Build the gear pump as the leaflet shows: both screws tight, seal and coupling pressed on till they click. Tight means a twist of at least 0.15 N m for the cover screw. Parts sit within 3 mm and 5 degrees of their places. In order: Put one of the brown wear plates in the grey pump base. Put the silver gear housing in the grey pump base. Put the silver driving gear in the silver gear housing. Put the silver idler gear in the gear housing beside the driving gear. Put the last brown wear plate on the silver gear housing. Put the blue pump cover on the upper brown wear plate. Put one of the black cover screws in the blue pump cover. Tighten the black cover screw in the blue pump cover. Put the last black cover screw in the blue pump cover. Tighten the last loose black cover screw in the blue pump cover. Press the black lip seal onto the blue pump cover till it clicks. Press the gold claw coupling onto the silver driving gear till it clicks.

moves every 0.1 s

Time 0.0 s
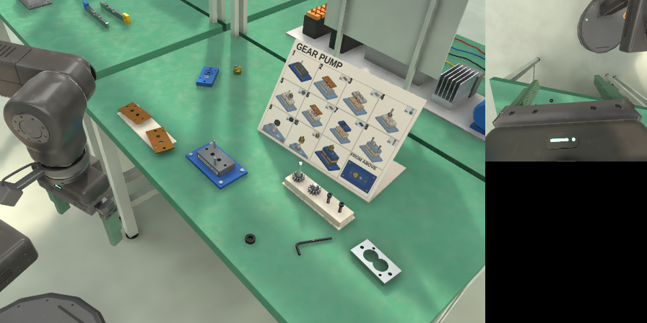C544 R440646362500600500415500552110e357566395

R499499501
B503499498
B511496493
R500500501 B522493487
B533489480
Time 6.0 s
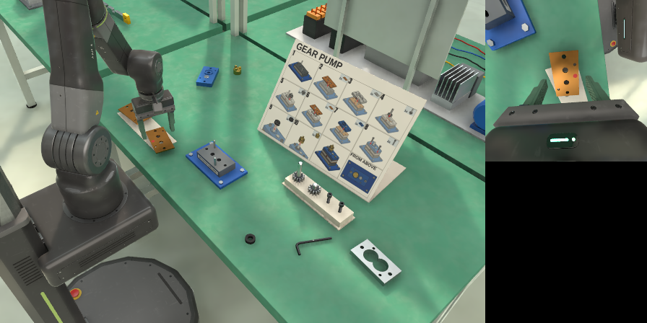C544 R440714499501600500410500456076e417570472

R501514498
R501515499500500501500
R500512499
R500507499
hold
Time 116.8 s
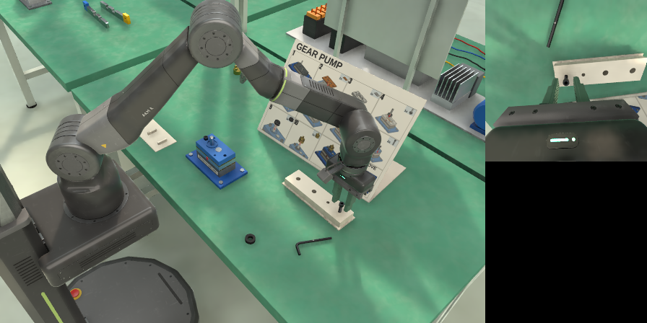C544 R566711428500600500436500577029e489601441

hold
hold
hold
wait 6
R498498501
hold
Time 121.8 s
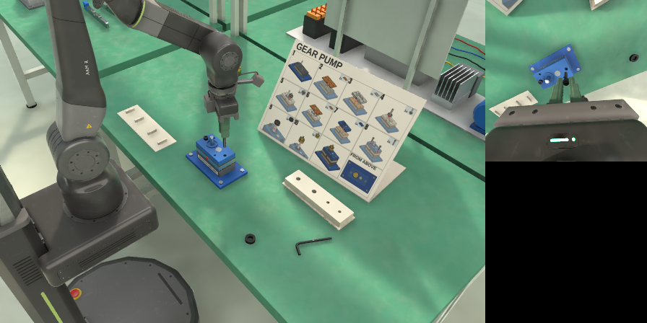C544 R491686467500600500530500405012e425565447

R500513499
R500516499
R499515500
R499511500
R500507500
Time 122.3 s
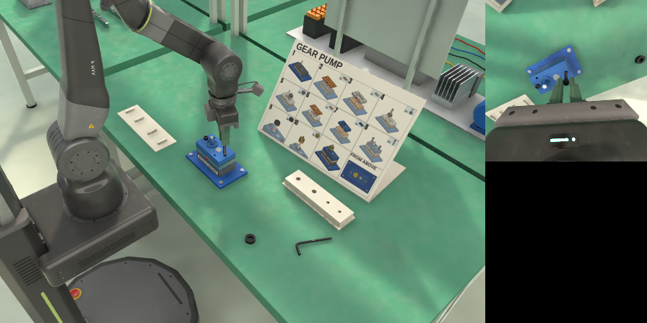C544 R491693467500600500530500405012e431566450

hold
R499501500
hold
hold
R499505500
R499511500
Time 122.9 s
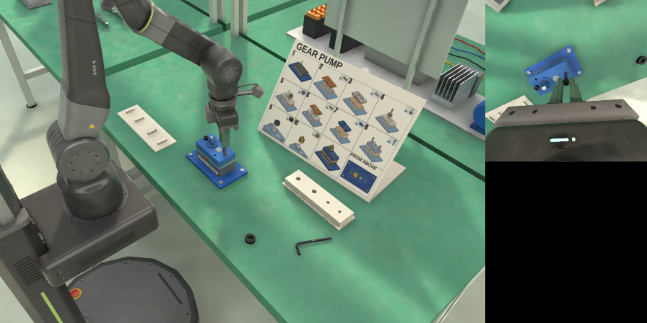C544 R491695467500600500530500405012e432567451

R500517500
R500519500
R500516500
R499511500
R499505500
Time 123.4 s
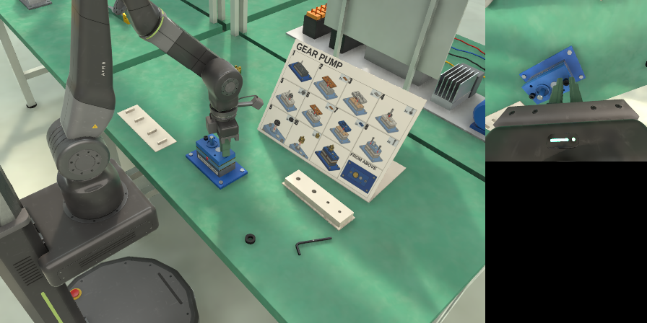C544 R492703467500600500530500405012e439569455

hold
hold
R499501500500523500500
R499501500500546500500
R499501500501556500500
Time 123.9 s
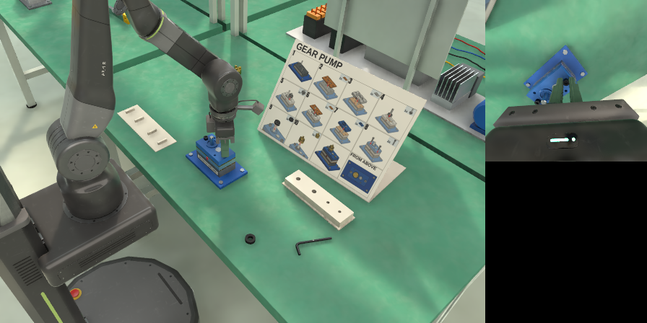C544 R492703467500600500499500400012e439569455

R499501500501557500500
R499501500500557500500
R499501500500557500500
R499501500500557500500
R499501500500557500500
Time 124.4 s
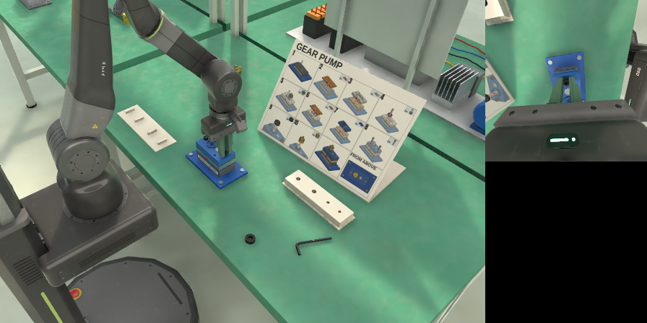C544 R492703467501600500413500450012e439569455

R499501500501557500500
R499501500501557500500
R499501500500557500500
R499501500500558500500
R500501500501558500500
